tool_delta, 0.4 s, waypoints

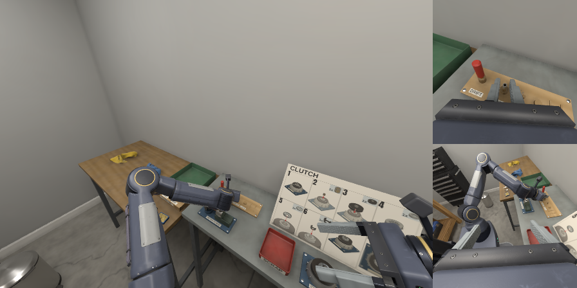R 225 329 167, -73 54 41, 58 17 80, 110. L 83 604 594, 24 58 78, 96 0 -29, 20. Base. Camera 1555, 0 46 89, 100 0 0

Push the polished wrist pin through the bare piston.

R500500500 L500500500500500500488 B500500501
